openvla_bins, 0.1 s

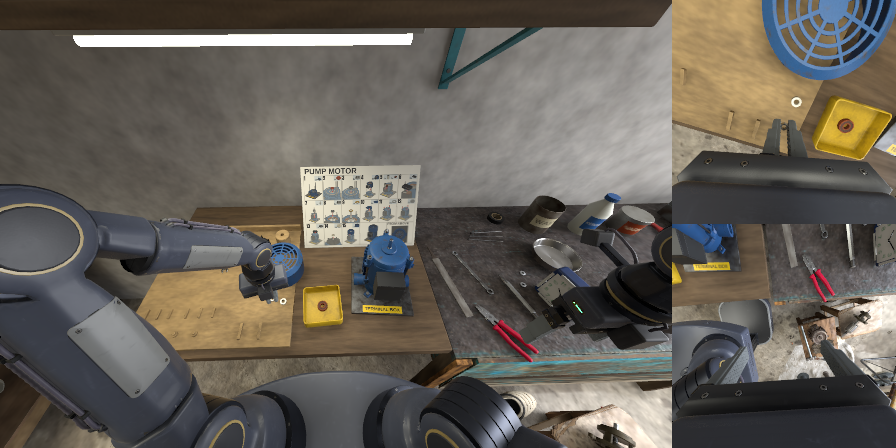R 373 181 383, 0 69 73, 100 -2 2, 104. L -181 209 658, 0 69 73, 96 -21 20, 9. Base. Camera 1574, 0 -69 -73

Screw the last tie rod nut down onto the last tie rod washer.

128 128 128 128 128 128 241 143 120 122 128 117 117 10 128 128 128
